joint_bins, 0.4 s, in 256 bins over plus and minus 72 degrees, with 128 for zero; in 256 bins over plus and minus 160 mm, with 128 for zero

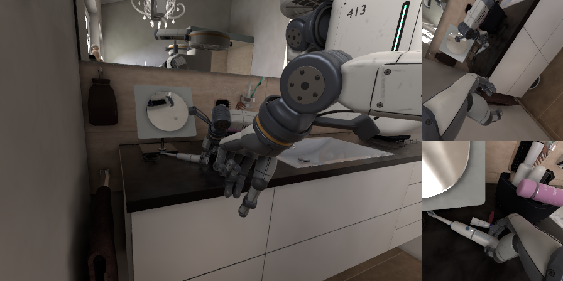R joints -24 14 20 114 -21 -96 123, 219 -452 24, 27 -24 -93, -66 -75 0, 23, tips 15 28 124, 23 65 125, 7 66 125, -10 42 56, -22 42 51. L joints 51 41 -76 115 71 -53 -41, 344 -4 113, 24 -6 -97, 23 97 -1, 41, tips 15 -19 124, 23 -75 125, 6 -74 125, -10 -41 66, -21 -39 59. Torso joints 723. Camera 529 270 293, -41 -88 -25, -91 41 6

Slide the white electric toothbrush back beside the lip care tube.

128 128 128 128 128 128 128 88 126 104 134 129 140 130 129 142 131 128 128 129 128 128 128 128 128 128 128 128 128 128 107 128 128 128 128 128 128 128 128 128 128 128 128 128 128 128 128
